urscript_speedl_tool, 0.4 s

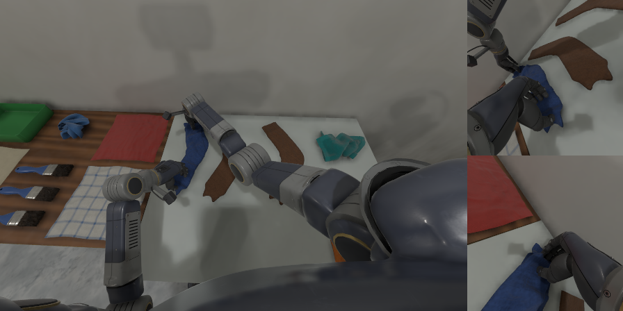R -198 615 572, 0 100 0, -42 0 91, 21, tips 15 28 125, 21 64 126, 4 64 125, -13 65 122, -28 67 110. L -202 600 275, 3 100 6, -41 6 -91, 40, tips 15 -20 124, 21 -75 125, 4 -76 125, -13 -75 122, -28 -77 110. Base. Head -17 57. Camera 1432, 0 84 54, 100 0 0

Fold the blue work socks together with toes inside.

speedl(in_tool([0.000, 0.000, 0.000, 0.00, 0.00, 0.00]), a=5) # right
rq_move(198) # right
set_thumb([0.000, 0.003, -0.001]) # right
set_index([0.000, 0.000, 0.000]) # right
set_middle([0.000, 0.000, 0.000]) # right
set_ring([0.000, 0.000, 0.000]) # right
set_little([0.000, 0.000, 0.000]) # right
speedl(in_tool([-0.016, -0.020, 0.006, -0.16, -0.01, -0.25]), a=5) # left
rq_move(141) # left
set_thumb([0.000, 0.000, 0.000]) # left
set_index([0.000, 0.000, 0.000]) # left
set_middle([0.000, 0.000, 0.000]) # left
set_ring([0.000, 0.000, 0.000]) # left
set_little([0.000, 0.000, 0.000]) # left
set_base([0.000, 0.000, 0.000])
set_head([0.00, 0.00])
